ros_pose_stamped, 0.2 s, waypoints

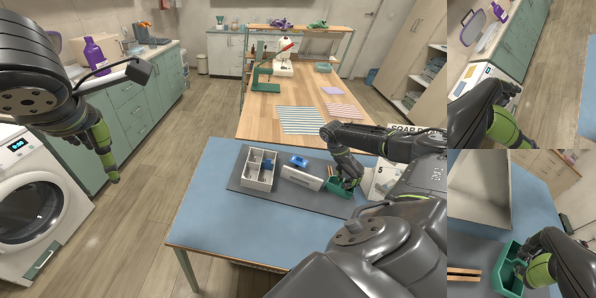R 215 -691 67, 0 -1 -100, -95 -30 0, 3, tips 16 41 122, 20 58 125, 4 59 125, -13 56 122, -27 58 109. L 427 -6 387, 0 0 -100, -100 0 0, 96, tips 15 12 123, 21 -106 124, 4 -106 125, -13 -107 122, -28 -104 102. Base. Camera 92 -50 629, 63 -42 -66, -55 -83 0
right_pose: {position: {x: 0.2146, y: -0.6906, z: 0.0674}, orientation: {x: 0.807, y: -0.591, z: 0.002, w: 0.003}}
right_gripper: {position: 0.0029}
right_thumb: {thumb_x: 0.0158, thumb_y: 0.0406, thumb_z: 0.1219}
right_index: {index_x: 0.0205, index_y: 0.0577, index_z: 0.1245}
right_middle: {middle_x: 0.0041, middle_y: 0.0592, middle_z: 0.1245}
right_ring: {ring_x: -0.0125, ring_y: 0.0563, ring_z: 0.1220}
right_little: {little_x: -0.0275, little_y: 0.0580, little_z: 0.1092}
left_pose: {position: {x: 0.4267, y: -0.0065, z: 0.3866}, orientation: {x: 0.708, y: -0.707, z: -0.001, w: 0.000}}
left_gripper: {position: 0.0960}
left_thumb: {thumb_x: 0.0150, thumb_y: 0.0120, thumb_z: 0.1231}
left_index: {index_x: 0.0211, index_y: -0.1056, index_z: 0.1242}
left_middle: {middle_x: 0.0040, middle_y: -0.1062, middle_z: 0.1253}
left_ring: {ring_x: -0.0126, ring_y: -0.1069, ring_z: 0.1215}
left_little: {little_x: -0.0282, little_y: -0.1044, little_z: 0.1022}
base: {forward: 0.0000, left: 0.0000, turn_left: 0.000}

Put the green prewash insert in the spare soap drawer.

right_pose: {position: {x: 0.2146, y: -0.6906, z: 0.0874}, orientation: {x: 0.811, y: -0.585, z: 0.002, w: 0.004}}
right_gripper: {position: 0.0000}
right_thumb: {thumb_x: 0.0168, thumb_y: 0.0466, thumb_z: 0.1200}
right_index: {index_x: 0.0201, index_y: 0.0520, index_z: 0.1232}
right_middle: {middle_x: 0.0041, middle_y: 0.0580, middle_z: 0.1242}
right_ring: {ring_x: -0.0125, ring_y: 0.0549, ring_z: 0.1220}
right_little: {little_x: -0.0274, little_y: 0.0575, little_z: 0.1092}
left_pose: {position: {x: 0.4262, y: -0.0064, z: 0.3867}, orientation: {x: 0.708, y: -0.707, z: 0.000, w: 0.000}}
base: {forward: -0.0001, left: 0.0002, turn_left: 0.001}
